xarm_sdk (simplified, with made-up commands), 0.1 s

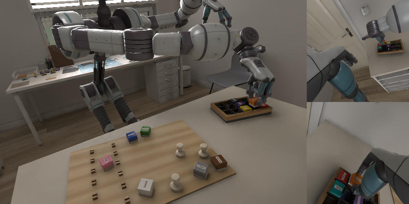R 899 178 73, -4 -10 -99, 83 -56 2, 16, tips 22 32 153, 23 82 154, 9 55 81. L 564 423 323, 0 0 -100, -100 0 0, 119, tips 22 14 152, 30 -130 154, 6 -130 154. Camera 1090 -558 425, -67 59 -44, 70 71 -10
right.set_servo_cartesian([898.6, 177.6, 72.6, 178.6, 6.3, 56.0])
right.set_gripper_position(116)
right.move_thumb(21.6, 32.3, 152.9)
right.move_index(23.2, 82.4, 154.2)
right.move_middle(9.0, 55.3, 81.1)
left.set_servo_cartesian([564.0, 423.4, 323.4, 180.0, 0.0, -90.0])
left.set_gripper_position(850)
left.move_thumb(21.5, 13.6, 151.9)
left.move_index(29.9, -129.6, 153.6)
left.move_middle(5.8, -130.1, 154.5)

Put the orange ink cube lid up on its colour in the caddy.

right.set_servo_cartesian([898.9, 177.3, 72.7, 178.5, 8.3, 56.0])
right.set_gripper_position(6)
right.move_thumb(21.2, 37.3, 151.9)
right.move_index(24.0, 76.8, 152.9)
right.move_middle(9.1, 55.3, 81.0)
